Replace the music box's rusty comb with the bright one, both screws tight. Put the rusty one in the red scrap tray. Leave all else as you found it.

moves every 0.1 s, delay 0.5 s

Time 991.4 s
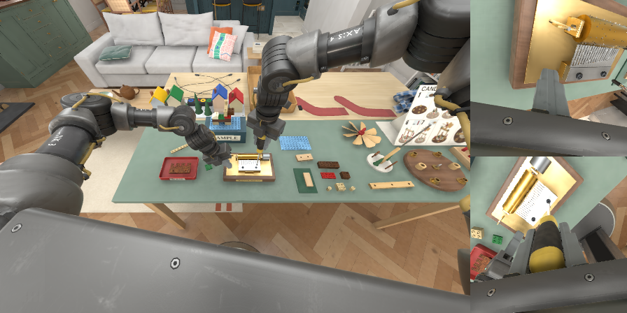C554 R526613342500600500580500440029e573514313 L497652343548588500588452501000e406571333 E510554

L500502500
L500502500
L500502500
L501503500
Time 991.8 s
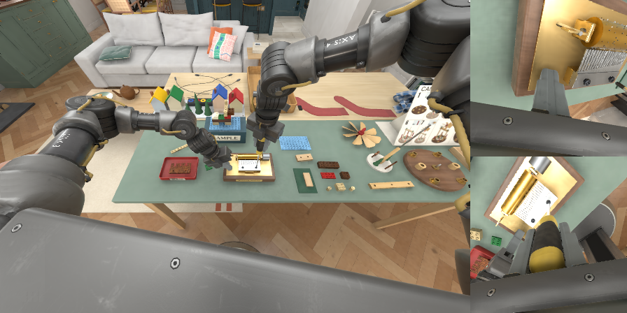C554 R526615342500600500580500440029e573515314 L497655343548588500588452501000e407573333 E510554

L501504500
L501505500
hold
hold
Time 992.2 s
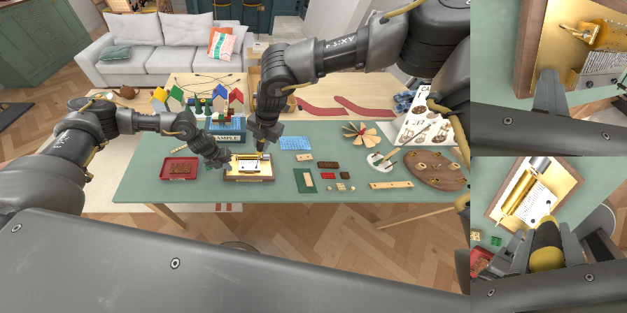C554 R526615342500600500580500440029e573515314 L497656343548588501588452501000e407573333 E510554

hold
hold
hold
R501501502
